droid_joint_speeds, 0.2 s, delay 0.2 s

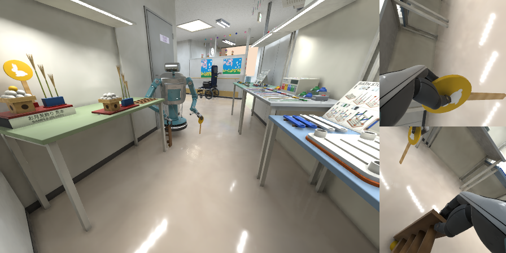R joints 41 40 -67 92 28 -25 2, 462 -139 336, 4 -1 -100, 58 81 2, 7, tips 14 33 124, 20 54 126, 4 55 125. L joints -2 27 -24 101 -38 -73 68, 339 381 337, -22 43 -88, -87 -49 -2, 4, tips 15 -35 124, 21 -53 126, 5 -55 125. Torso joints 20. Base. Camera 2284 -385 1036, -89 26 -37, 29 96 -1

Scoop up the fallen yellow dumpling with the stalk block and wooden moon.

[-0.06, 0.15, 0.00, 0.07, 0.02, 0.10, -0.01, 1.00, 0.000, 0.000, 0.000, 0.000, 0.000, 0.000, 0.000, 0.000, 0.000, 0.00, 0.00, 0.00, 0.00, 0.00, 0.00, 0.00, 1.00, 0.000, 0.000, 0.000, 0.000, 0.000, 0.000, 0.000, 0.000, 0.000, 0.000, 0.000, 0.000, 0.00]
